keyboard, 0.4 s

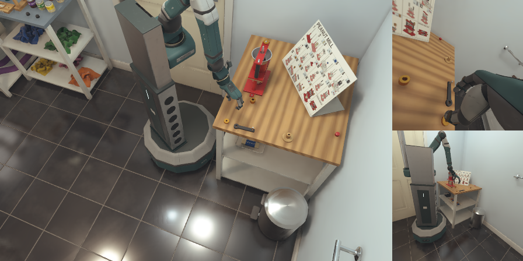R 120 1235 887, 1 100 2, 66 1 -75, 46, tips 15 17 124, 24 77 125, 6 77 125. Base. Camera 2125, -5 86 51, 100 6 0

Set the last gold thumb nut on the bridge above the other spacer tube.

> a28 f61 s25 e4 j1 x1
